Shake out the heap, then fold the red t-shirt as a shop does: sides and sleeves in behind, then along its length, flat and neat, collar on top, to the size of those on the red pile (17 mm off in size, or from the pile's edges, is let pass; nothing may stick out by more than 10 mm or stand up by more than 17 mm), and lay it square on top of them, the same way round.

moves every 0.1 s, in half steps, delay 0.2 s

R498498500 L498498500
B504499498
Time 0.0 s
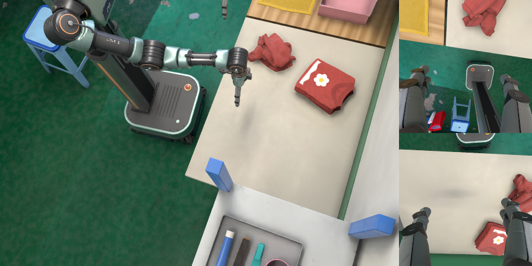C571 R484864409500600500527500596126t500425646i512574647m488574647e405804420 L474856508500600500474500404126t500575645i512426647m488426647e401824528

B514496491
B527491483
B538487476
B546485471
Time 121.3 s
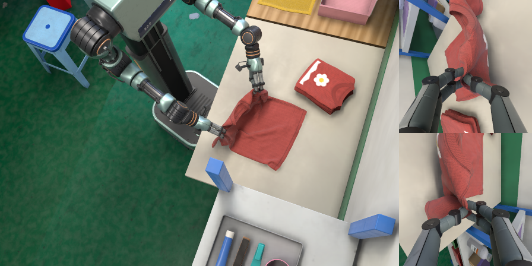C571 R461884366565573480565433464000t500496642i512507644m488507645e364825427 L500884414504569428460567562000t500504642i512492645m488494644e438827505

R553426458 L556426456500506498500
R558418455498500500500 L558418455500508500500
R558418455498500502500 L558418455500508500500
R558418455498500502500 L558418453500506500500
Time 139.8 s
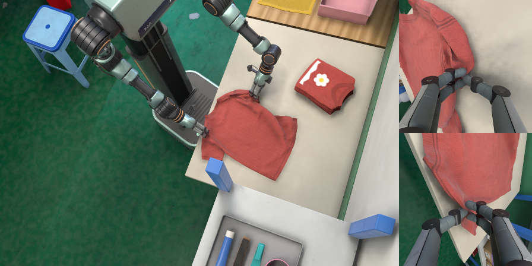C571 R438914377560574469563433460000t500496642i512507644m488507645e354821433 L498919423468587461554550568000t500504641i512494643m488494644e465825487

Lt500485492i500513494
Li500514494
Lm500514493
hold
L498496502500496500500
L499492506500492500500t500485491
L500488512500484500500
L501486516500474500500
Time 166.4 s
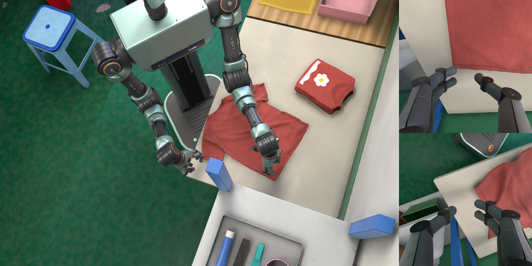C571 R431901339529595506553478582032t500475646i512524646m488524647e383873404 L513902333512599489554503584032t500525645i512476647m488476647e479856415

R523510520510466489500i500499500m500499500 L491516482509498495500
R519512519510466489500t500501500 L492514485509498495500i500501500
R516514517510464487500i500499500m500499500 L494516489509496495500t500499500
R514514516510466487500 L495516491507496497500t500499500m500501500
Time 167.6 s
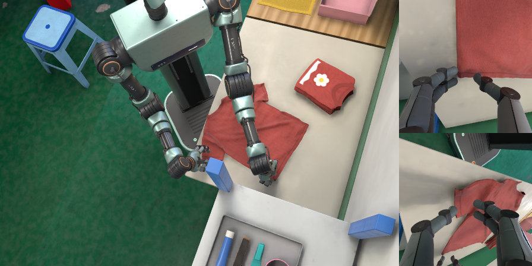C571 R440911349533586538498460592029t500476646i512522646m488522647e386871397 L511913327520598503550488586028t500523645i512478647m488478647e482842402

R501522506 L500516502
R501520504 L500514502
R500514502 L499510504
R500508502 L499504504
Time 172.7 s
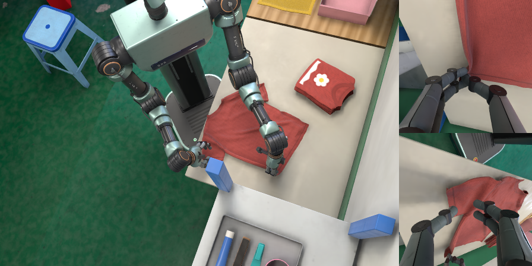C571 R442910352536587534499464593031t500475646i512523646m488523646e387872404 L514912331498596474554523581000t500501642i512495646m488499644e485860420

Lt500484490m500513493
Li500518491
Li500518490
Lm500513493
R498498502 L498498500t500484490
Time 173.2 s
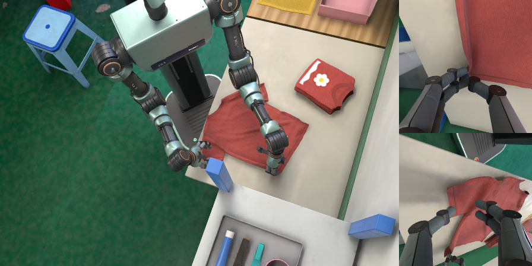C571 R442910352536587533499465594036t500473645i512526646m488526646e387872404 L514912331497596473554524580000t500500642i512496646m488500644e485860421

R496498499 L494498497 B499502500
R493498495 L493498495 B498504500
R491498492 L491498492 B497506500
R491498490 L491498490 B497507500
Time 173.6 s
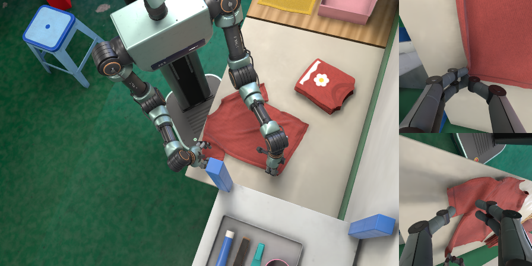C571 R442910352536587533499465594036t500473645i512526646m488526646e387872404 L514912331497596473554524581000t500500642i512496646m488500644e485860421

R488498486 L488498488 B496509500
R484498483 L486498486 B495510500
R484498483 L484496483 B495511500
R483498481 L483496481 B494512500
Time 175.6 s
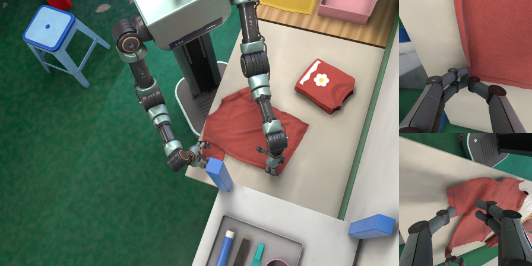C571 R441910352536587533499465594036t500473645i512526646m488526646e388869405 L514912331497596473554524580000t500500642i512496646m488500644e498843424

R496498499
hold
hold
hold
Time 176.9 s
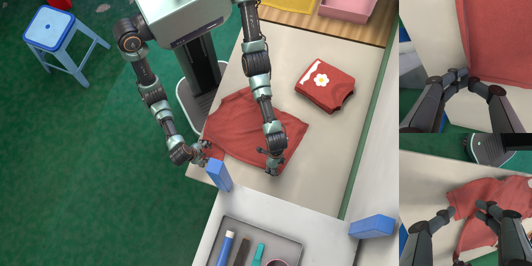C571 R441912353530593522515472595036t500473645i512526646m488526646e390871411 L514912331497596473554524580000t500500642i512496646m488500644e499841424

R501510506489522518500
R499512506493516515500
R499512504496512513500
R502512502494512511500
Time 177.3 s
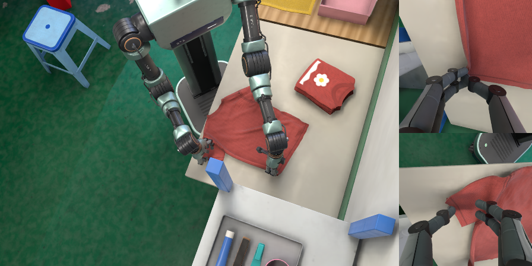C571 R441915354519598508535486593036t500473645i512526646m488526646e396873420 L514912331497596473554524580000t500500642i512496646m488500644e500841424

R502510502494512511500
R501508504496510510500
R501504504497508506500
R500504502497506504500
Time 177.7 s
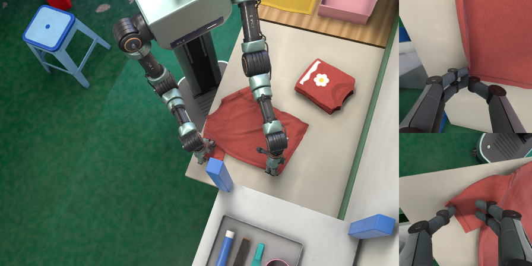C571 R441918354511599503544492589036t500473645i512526646m488526646e401873423 L514912331497596473554524580000t500500642i512496646m488500644e500841424

R500502502500502502500
hold
R500498502
hold
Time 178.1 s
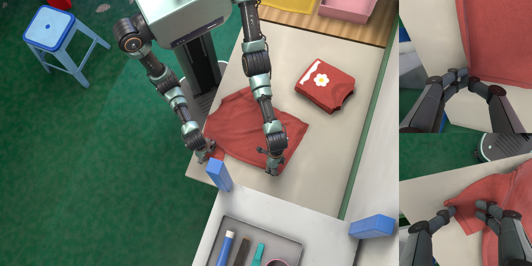C571 R441919354507600502548495587036t500473645i512526646m488526646e403873425 L514912331497596473554524580000t500500642i512496646m488500644e500841424

hold
R500500502
R500502502
R500504502
hold
Rt500499501
hold
R501504504t500506499i500495499m500495499
Rt500514496i500489497m500489497
R501504506502500498500t500522492i500483495m500483495
R501502506t500522491i500482494m500482494
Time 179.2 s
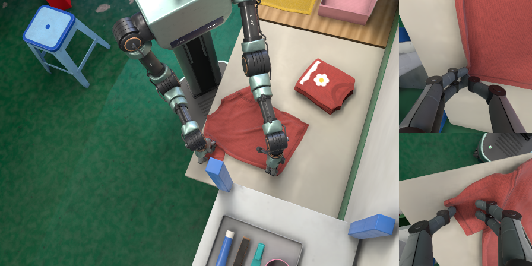C571 R441919354507600501548495587034t500474645i512525646m488525646e403872425 L514912331497596473554524580000t500500642i512496646m488500644e500841424

R501500504502500498500t500515494i500487496m500486496
R501500504t500505499i500493499m500493499
R501500504t500500502i500497501m500498501
R501502504502500500500t500499502i500498501m500499501
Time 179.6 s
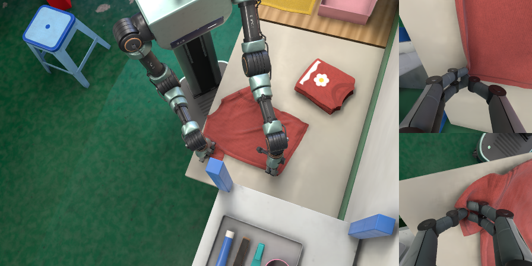C571 R442920355508600503548494587000t500495638i512509642m488509642e403873425 L514912331497596473554524580000t500500642i512496646m488500644e500841424

R501504504t500499502i500499501m500499501
R501504504502500498500t500500501
R501504506t500501501i500498501m500498500
R501504506t500504499i500497500m500496499
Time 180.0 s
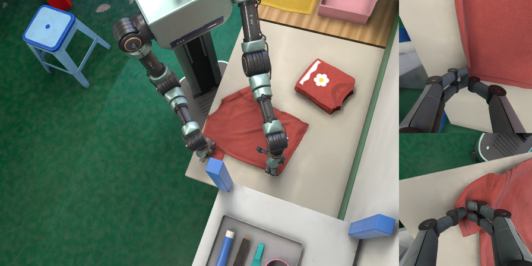C571 R442920355508600504548493587000t500493641i512508643m488508644e403872424 L514912331497596473554524580000t500500642i512496646m488500644e500841424

R503504507t500508497i500494498m500493497
R503504507502500498500t500511495i500492497m500491496
R501504508t500515493i500488495m500488495
R501502506m500488495
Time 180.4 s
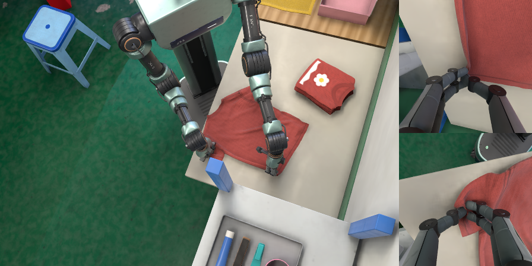C571 R442920356509600504548492587000t500493641i512507644m488507644e403872424 L514912331497596473554524580000t500500642i512496646m488500644e500841424

R501502506502500500500t500515492i500487495m500487495
R501504506t500516492i500486494m500487494
hold
R499502506t500516491m500487494
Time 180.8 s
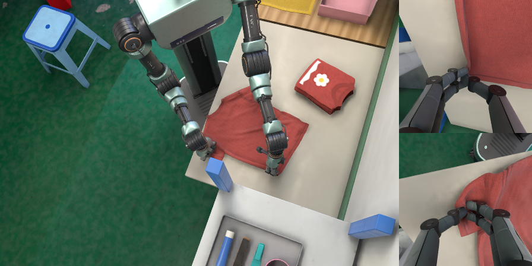C571 R443920356509599505548491587000t500494642i512508644m488506644e403872425 L514912331497596473554524580000t500500642i512496646m488500644e500841424

hold
R499504504t500516491i500485494
Rm500486493
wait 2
R499502504502500498500t500517491 L501496504
R499498504503500496500 L501496506498500502500
R499490504503500496500 L503496509493500503500
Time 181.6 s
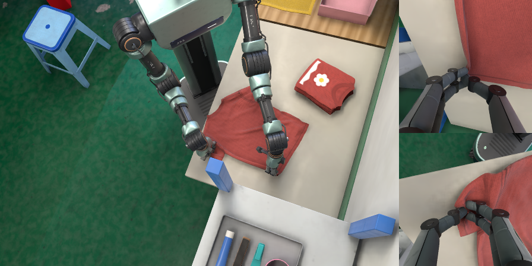C571 R443920357509599506548490587000t500494642i512507644m488506644e403872425 L514912331497596473554524580000t500500642i512496646m488500644e500841424

R499482504503500494500i500485493 L506494513491502503500
R499476506503502492500 L509492518491502505500
R499474508504502490500i500484493m500485493 L509494518489500504500
R501472508504502488500 L509496518489500504500
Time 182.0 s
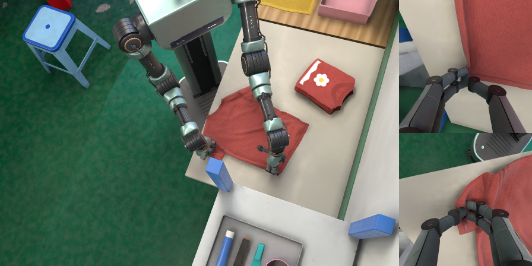C571 R443918357512599508548487587000t500495642i512507645m488506645e402873424 L515911332495595470554528579000t500500642i512496646m488500644e499846427

R500474510506502491500t500517490 L507498517489502506500
R502474512504502490500t500518490 L508498515487504506500
R506474515502500488500 L508500515487504506500
R509474520502500486500 L509500518487504506500
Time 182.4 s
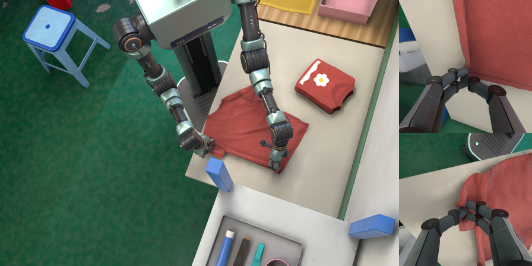C571 R443913359519598511548481586000t500494642i512507645m488506645e399873423 L517911336491592462554536576000t500500642i512496646m488500644e498853434

R511476522502500488500i500484492 L509502518487504506500
R510480524502500490500m500485492 L508502513489502504500
R511482522502500490500 L506502511491502505500
R510486516501500492500 L505502509493502503500
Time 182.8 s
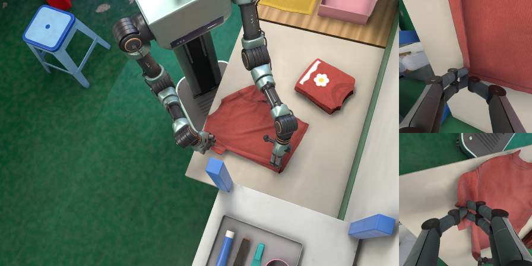C571 R445908362528595512547476585000t500495643i512507645m488506645e396874425 L518911338486588454554546571000t500500642i512496646m488500644e499858440

R504490511 L503502507496502501500
R503494507500500498500 L499500504498500502500
hold
hold
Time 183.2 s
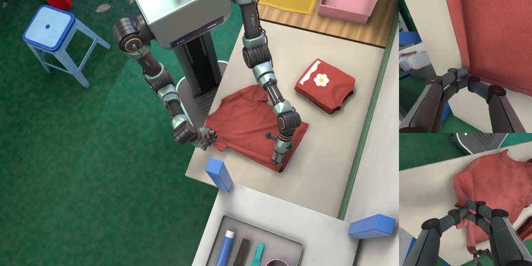C571 R447905366533594512545473585000t500495643i512507645m488506645e396874427 L520912340483585450554550568000t500500642i512496646m488500644e500861444

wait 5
L498498500
L496498497 B499502500
L495498495 B498504500
L493498493 B497506500
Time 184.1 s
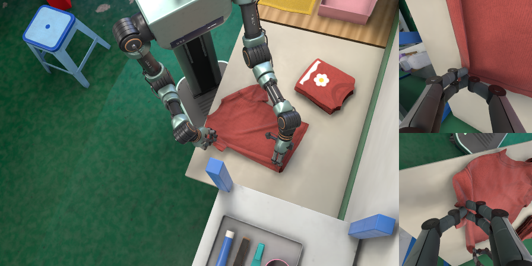C571 R447905366533593513545473585000t500495643i512507645m488506645e396874428 L519912340483585450553551568000t500500642i512496646m488500644e500861444

L491498490 B496508500
L488498486 B495510500
L486496484 B494511500
L483496481 B494511500
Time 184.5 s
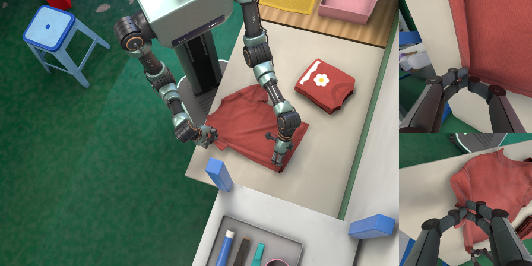C571 R449905368533593513545473585000t500495643i512507645m488506645e398874430 L519912340483585450553551568000t500500642i512496646m488500644e501860444

L481498479 B494512500
L482498477 B493513500
L482498477 B492515500
L482496477 B492515500
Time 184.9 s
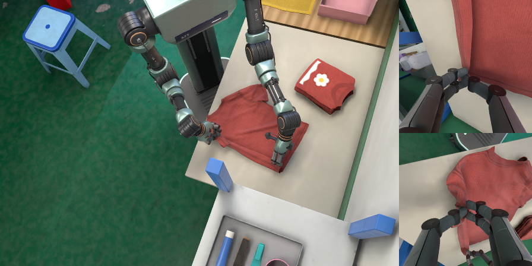C571 R452905372533594513545473585000t500495643i512507645m488506645e401874434 L519912340483585450553551568000t500500642i512496646m488500644e504857445

R499498504 L479496478 B493515500
L482496477 B493514500
L482498477 B493514500
L481498481 B493512500
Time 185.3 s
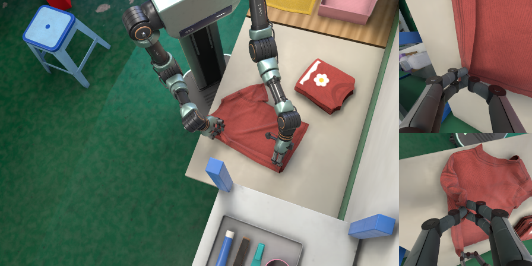C571 R457905378533594512545473585000t500495643i512507645m488506645e405874440 L519912340483585450553551568000t500500642i512496646m488500644e507852446

L483498483 B494511500
L484496483 B495511500
L486498486 B495510500
L490498486 B496508500
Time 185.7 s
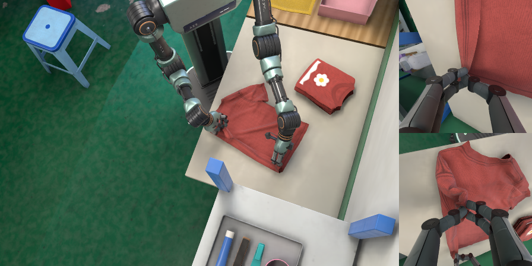C571 R460905383533594513545473585000t500495643i512507645m488506645e409874445 L519912340483585450553551568000t500500642i512496646m488500644e511847446

L493498493 B497506500
L493496495 B498505500
L494496497
hold
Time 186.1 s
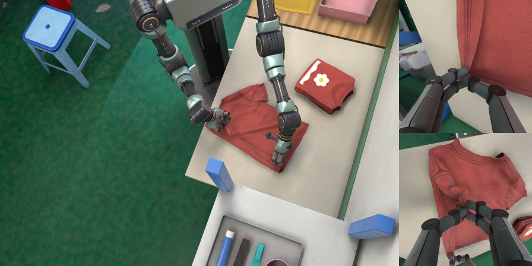C571 R463905386533594512545473585000t500495643i512507645m488506645e412874448 L520912340483585450553551568000t500500642i512496646m488500644e514843445

L497498504
hold
hold
hold
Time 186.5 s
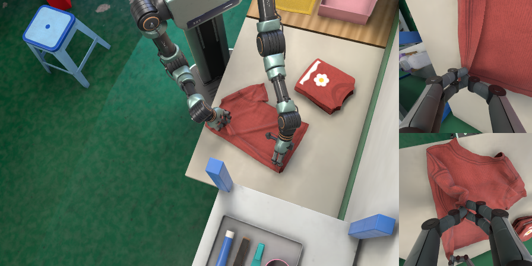C571 R463905387533594513545473585000t500495643i512507645m488506645e412874448 L519912340483585450553551568000t500500642i512496646m488500644e515842445

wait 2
R501498504 L501496504
R503500507 L503498507
R506500511502500498500 L504498511
R510502516503500496500 L508498515
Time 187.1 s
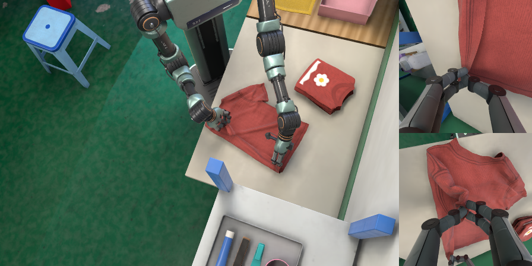C571 R463905387533593513545473585000t500495643i512507645m488506645e412874448 L519912340483585450553551568000t500500642i512496646m488500644e515842445

R511504520503500496500 L509500518
R511506522503502496500 L509502520
R511508522505502495500 L511502518
R511510520505500495500 L511502518
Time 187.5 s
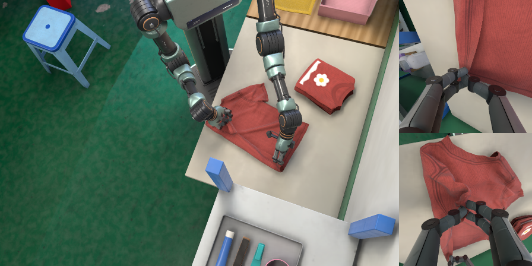C571 R465906389535593514545470584000t500495643i512507645m488506645e413874451 L521912342483585450553551568000t500500642i512496646m488500644e514845448

R511512518507498497500 L510502516
R511514518509498497500 L507506517
R509518518509498497500 L508506515
R509520518509498497500 L508506515
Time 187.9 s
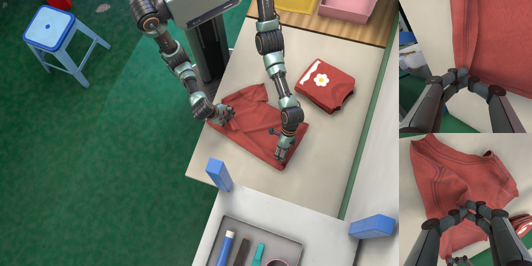C571 R468908393538591518544466583000t500495643i512507645m488506645e414874454 L523913345483585450553551568000t500500642i512496646m488500644e514849451

R508518515509498497500 L506506513
R506516513506498499500 L506506511
R505512509504500499500 L505504509
R503508507504500499500 L503502507
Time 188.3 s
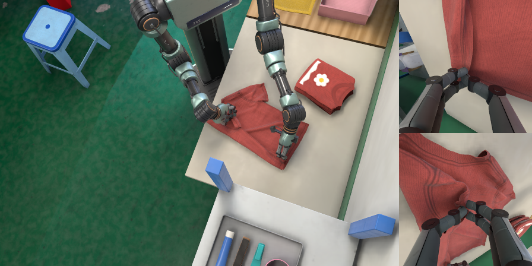C571 R470912397539589524542459581000t500495643i512507645m488506645e414874454 L525915348483585450553551568000t500500642i512496646m488500644e514852453

hold
hold
hold
hold
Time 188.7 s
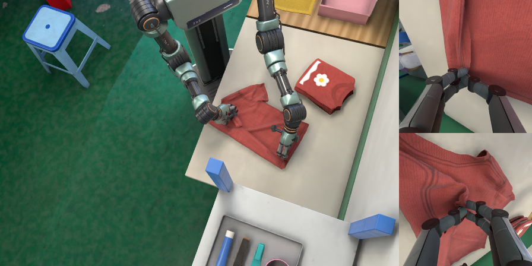C571 R471915398540588527541457580000t500495643i512507645m488506645e414874454 L526916349483585450553551568000t500500642i512496646m488500644e514853454

hold
R500500502 L499498504
L501498506
R498502502500500502500 L503500509502500498500
R498502502 L505500509505500497500
R498502502498500502500 L505502509505500497500
R498500502498500502500 L503500509505498497500i500517491
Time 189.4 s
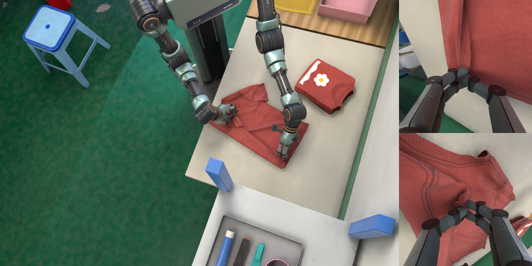C571 R470915398539588527542457580000t500495643i512507645m488506645e414874454 L526916350484585450554550568000t500500642i512496646m488500644e514853455

R500500502500500502500t500513494i500488495m500489495 Lt500490495i500512494m500508496
Rt500501499i500497499m500499499 L499498504t500502500i500502498m500498500
R500498502t500493502i500504501m500505501 L499498504t500512503i500493500m500489502
Rt500490502i500507501m500508501 Lt500512504i500493501m500492502
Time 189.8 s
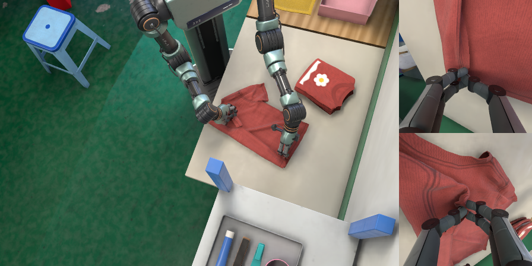C571 R470916398538589526542458580000t500495643i512507645m488506645e415874454 L527917351486587453554547570000t500500642i512496646m488499644e514853455

R501496504t500490503i500508501m500509502 L500494502t500514504i500489502m500489502
R501496504502500500500t500493502i500506501 L500492502t500507502i500494501m500494501
R501496504 L500492502t500506500i500494500m500494500
Rt500497500i500503500m500503500 L500494502t500503500m500496500
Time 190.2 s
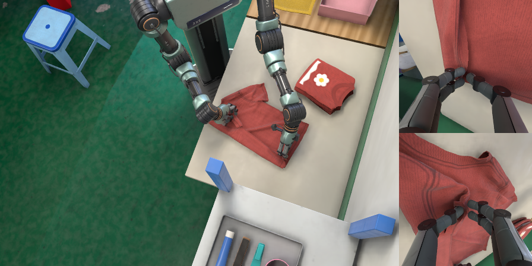C571 R470915398538589526542458580010t500486645i512513646m488513646e415874454 L527917351486587453554547570004t500512645i512490646m488490646e514853455

R501496504500500498500 L500494502t500504500i500495500m500495500
L500494502i500497500
hold
hold
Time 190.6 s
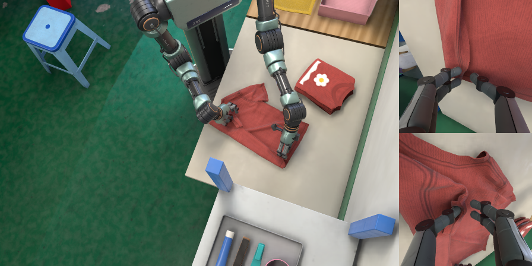C571 R471915399538588527542457580018t500482646i512517647m488517647e415874454 L527916351486587453554547570016t500517646i512484647m488484646e514853455

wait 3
R502498502 L500494502i500499500
R503498505500500498500 L500492502t500501500m500499500
R507496509501498496500 L501488504
R508496511503498494500 L501484506t500501500i500499500
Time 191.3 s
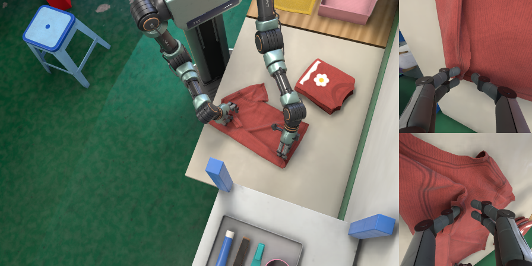C571 R471915399538588527542457580019t500481646i512518647m488518647e415874454 L527915351486587453554547570020t500519646i512482647m488482647e514853455

R512494514503498492500 L503480507
R512496514504498490500 L505478509t500501500i500499500m500499500
R514496514502498488500 L506476511i500499500
R514498514502498488500 L506478511t500501500i500499500m500499500
